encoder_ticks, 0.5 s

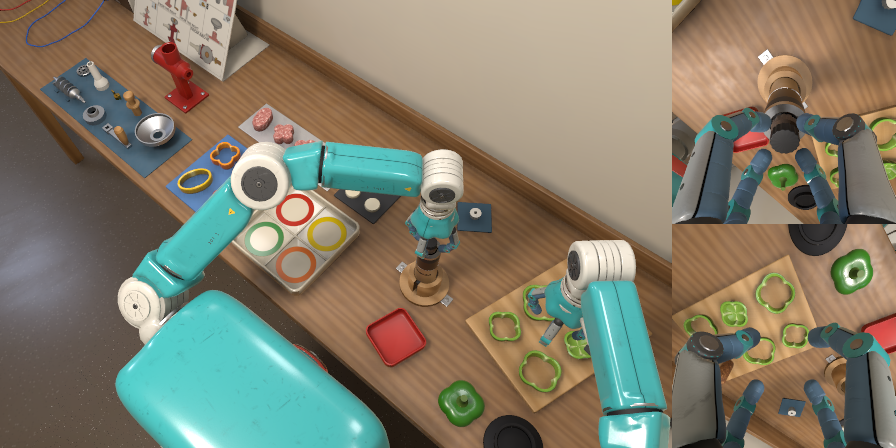R joints 132 74 -108 93 125 -93 -51, 452 -308 244, 0 0 -100, 0 100 0, 58, tips 0 -35 123, 36 0 123, 0 36 123, -36 0 123. L joints 134 18 -109 59 -37 83 63, 472 -41 198, 0 0 -100, 99 12 0, 35, tips 0 24 123, 24 0 123, 0 -25 123, -24 0 123. Torso joints 348. Base. Camera -12 -283 1166, 36 37 -86, 64 -77 -6
3550,2887,824,3110,3469,988,1471,58,0,-35,123,36,0,123,0,36,123,-36,0,123,3573,2249,807,2719,1629,2994,2759,35,0,24,123,24,0,123,0,-25,123,-24,0,123,348,0,0,2048

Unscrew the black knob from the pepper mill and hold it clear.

3549,2887,824,3111,3469,990,1471,58,0,-35,123,36,0,123,0,36,123,-36,0,123,3512,2263,925,2716,1513,3041,2116,36,0,24,123,24,0,123,0,-25,123,-24,0,123,349,0,0,2048
